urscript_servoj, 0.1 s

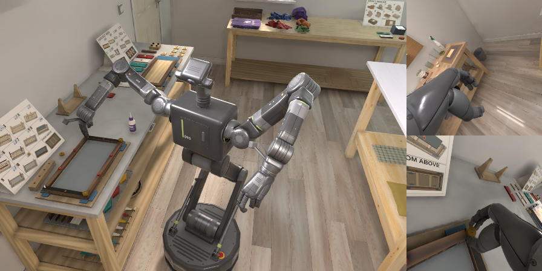R joints 39 112 -62 109 68 -83 126, 200 -659 59, 0 0 -100, -45 -89 0, 21, tips 14 28 124, 24 64 125, 6 64 125, -10 43 56, -22 42 51. L joints 21 147 -27 120 -20 37 146, 331 393 272, 0 0 -100, -95 30 0, 46, tips 15 -16 124, 24 -77 125, 6 -77 125, -10 -40 66, -22 -39 60. Torso joints 296. Base. Camera 1015 607 1119, -68 -40 -62, -52 85 1
servoj([0.6810, 1.9598, -1.0818, 1.8999, 1.1789, -1.4453, 2.1987]) # right
rq_move(199) # right
set_thumb([0.014, 0.028, 0.124]) # right
set_index([0.024, 0.064, 0.125]) # right
set_middle([0.006, 0.064, 0.125]) # right
set_ring([-0.010, 0.043, 0.056]) # right
set_little([-0.022, 0.042, 0.051]) # right
servoj([0.3737, 2.5579, -0.4678, 2.0901, -0.3433, 0.6447, 2.5544]) # left
rq_move(133) # left
set_thumb([0.015, -0.016, 0.124]) # left
set_index([0.024, -0.077, 0.125]) # left
set_middle([0.006, -0.077, 0.125]) # left
set_ring([-0.010, -0.040, 0.066]) # left
set_little([-0.022, -0.039, 0.060]) # left
set_torso([0.296])
set_base([0.000, 0.000, 0.0000])

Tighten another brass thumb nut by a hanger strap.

servoj([0.6903, 2.0460, -1.1563, 1.9749, 1.0954, -1.2358, 2.0304]) # right
rq_move(188) # right
set_thumb([0.014, 0.026, 0.124]) # right
set_index([0.024, 0.067, 0.125]) # right
set_middle([0.006, 0.067, 0.125]) # right
set_little([-0.022, 0.042, 0.050]) # right
servoj([0.3757, 2.5577, -0.4692, 2.0909, -0.3435, 0.6451, 2.5538]) # left
set_index([0.024, -0.076, 0.125]) # left
set_little([-0.021, -0.039, 0.059]) # left
